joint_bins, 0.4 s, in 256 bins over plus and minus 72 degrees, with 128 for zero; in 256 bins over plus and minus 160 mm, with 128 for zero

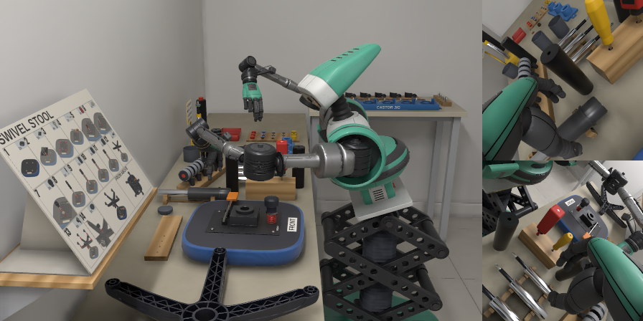R joints 130 74 -82 96 137 -107 -66, 441 -305 278, -1 -2 -100, -26 97 -2, 41, tips 15 19 125, 24 74 125, 6 75 126, -10 40 66, -22 39 60. L joints 112 22 -86 74 120 -71 -53, 581 -36 131, 0 -2 -100, 19 98 -2, 76, tips 15 -1 125, 24 -92 125, 6 -92 125, -9 -40 66, -21 -39 59. Torso joints 95. Base. Camera 291 1719 777, 10 -94 -32, -99 -10 -2

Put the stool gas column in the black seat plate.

128 128 128 128 128 128 128 107 128 128 128 128 128 128 128 128 128 128 128 128 128 128 128 125 118 123 112 124 137 135 202 128 128 128 128 128 128 128 128 128 128 128 128 128 128 128 128 128 128 128
